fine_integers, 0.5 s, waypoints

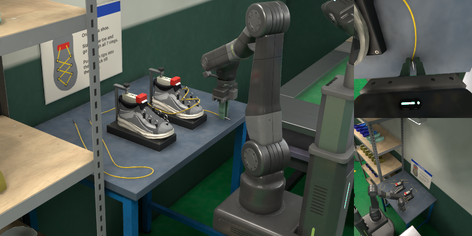R 342 -213 12, 0 0 -100, 1 -100 0, 14. Base. Camera -530 1361 859, 51 -74 -44, -82 -58 3
34188,-21297,1200,31414,230,0,1398,0,0,0

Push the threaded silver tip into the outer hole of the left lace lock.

34184,-21330,1081,31420,230,-5,0,17,-2,2
